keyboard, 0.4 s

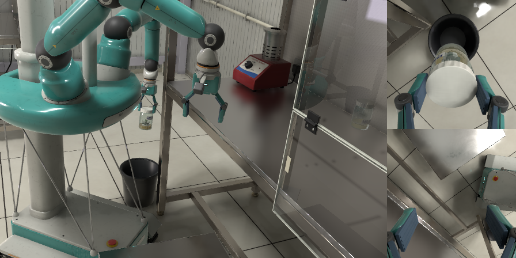R 71 502 1137, 0 100 0, -98 0 22, 90. L -163 885 2045, -4 98 -17, -97 0 25, 63. Camera 1414, 4 43 90, 100 -9 0

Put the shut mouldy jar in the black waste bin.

R> a1 f8 L> f9 x18
